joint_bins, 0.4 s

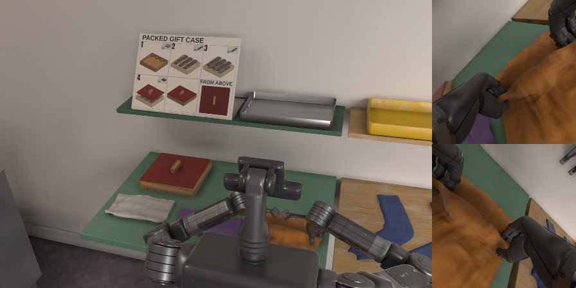R joints 72 37 -65 120 36 -92 65, 509 -103 776, 1 0 -100, 100 8 1, 16, tips 15 29 125, 21 61 125, 4 60 126, -12 59 122, -28 62 109. L joints 62 29 -53 117 30 -96 52, 519 87 773, 2 1 -100, -99 14 -2, 2, tips 16 -39 121, 21 -55 124, 4 -58 124, -13 -56 122, -28 -58 109. Torso joints 153. Base. Camera -597 -158 1788, 82 29 -50, 30 -95 -5

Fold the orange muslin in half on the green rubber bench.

129 128 129 126 130 128 127 0 128 127 128 128 123 128 128 123 128 128 122 127 128 123 128 127 128 128 127 126 131 127 0 128 127 128 128 130 128 128 131 127 128 130 128 128 130 128 128 128 128 128
